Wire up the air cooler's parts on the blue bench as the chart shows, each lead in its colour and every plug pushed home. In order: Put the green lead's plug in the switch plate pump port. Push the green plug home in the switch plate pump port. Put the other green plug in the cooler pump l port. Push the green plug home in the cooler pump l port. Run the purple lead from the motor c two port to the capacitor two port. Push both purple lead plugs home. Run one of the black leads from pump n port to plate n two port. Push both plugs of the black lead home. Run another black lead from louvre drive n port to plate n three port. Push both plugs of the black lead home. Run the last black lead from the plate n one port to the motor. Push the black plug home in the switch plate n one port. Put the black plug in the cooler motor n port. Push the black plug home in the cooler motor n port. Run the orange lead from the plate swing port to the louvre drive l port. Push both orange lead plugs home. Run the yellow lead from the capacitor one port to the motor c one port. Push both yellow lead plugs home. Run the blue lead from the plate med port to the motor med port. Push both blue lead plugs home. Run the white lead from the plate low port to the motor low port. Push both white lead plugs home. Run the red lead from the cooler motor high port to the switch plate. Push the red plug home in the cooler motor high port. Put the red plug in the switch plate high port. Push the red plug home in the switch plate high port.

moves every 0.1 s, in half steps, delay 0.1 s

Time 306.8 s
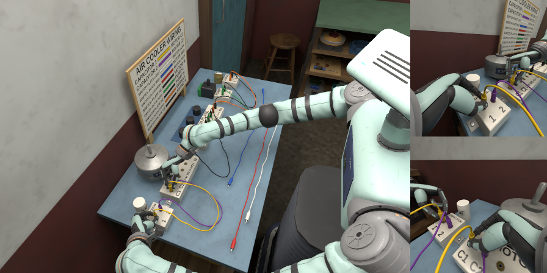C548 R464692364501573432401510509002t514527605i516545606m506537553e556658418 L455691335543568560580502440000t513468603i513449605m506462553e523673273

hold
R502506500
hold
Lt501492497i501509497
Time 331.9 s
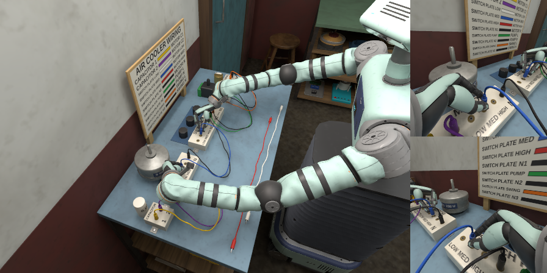C548 R491690432494570429400500509002t512527606i514546606m506538553e588656481 L472690384543571556580499440001t512471606i516453607m505463553e544661336

Li502516494
hold
R504500499 L504498499
hold
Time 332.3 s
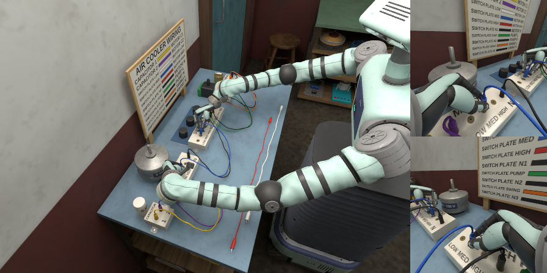C548 R491690432494570429400500508002t513527606i514546606m506538553e588656481 L472691384543571557580500440001t513471606i514453607m505463553e544661336

R502500498 L504500499
R500502498
R502504498 L502502500
hold
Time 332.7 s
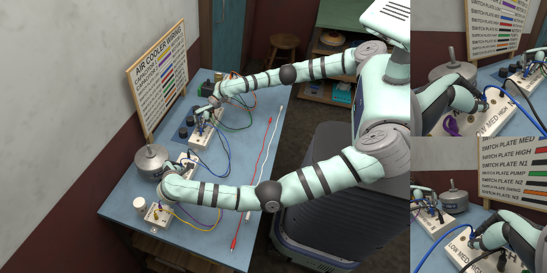C548 R490690432494570429400500509002t513527606i514545606m506538553e588655481 L472691384543570557580500440001t513471606i514452607m505463553e544661336

R502504498 L504504499
hold
Lt502481494
hold
